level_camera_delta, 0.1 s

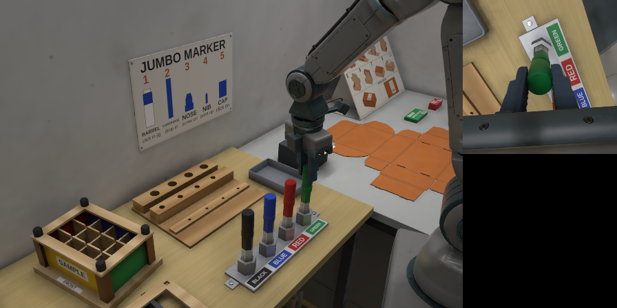R 175 513 820, 9 99 5, 48 0 -88, 24. Camera 652, 0 49 87, 100 0 0

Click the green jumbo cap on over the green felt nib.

R500505500500500500476
